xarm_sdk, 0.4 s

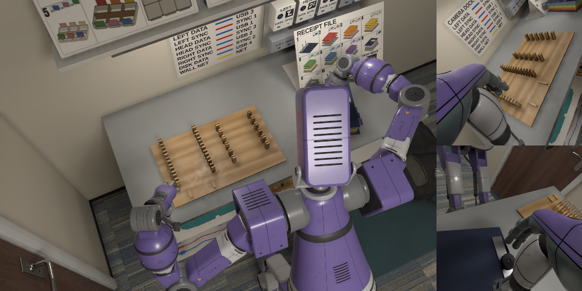R 480 -279 87, 0 0 -100, -50 87 0, 60, tips 15 9 124, 24 85 125, 7 84 125, -10 40 66. L 240 420 255, 0 0 -100, -86 50 0, 96, tips 15 12 123, 21 -106 124, 4 -106 125, -13 -107 122. Base. Camera -198 367 1432, 45 -12 -89, -32 -95 -4
right.set_servo_cartesian([480.2, -279.2, 86.8, -180.0, -0.2, -150.0])
right.set_gripper_position(535)
right.move_thumb(15.3, 9.1, 124.1)
right.move_index(23.8, 84.7, 125.0)
right.move_middle(6.5, 84.4, 125.4)
right.move_ring(-10.1, 40.1, 65.8)
left.set_servo_cartesian([240.2, 420.5, 255.0, 180.0, -0.1, -120.3])
left.set_gripper_position(850)
left.move_thumb(15.1, 12.0, 123.1)
left.move_index(21.1, -105.7, 124.2)
left.move_middle(4.0, -106.2, 125.3)
left.move_ring(-12.5, -106.9, 121.5)
base.move(0.0, 0.0, 0.0)

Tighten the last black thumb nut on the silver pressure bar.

right.set_servo_cartesian([477.4, -292.9, 141.4, -180.0, -0.2, -150.0])
right.move_thumb(15.6, 9.5, 124.0)
right.move_index(23.9, 84.3, 125.1)
right.move_middle(6.6, 84.6, 125.5)
right.move_ring(-10.1, 39.9, 65.9)
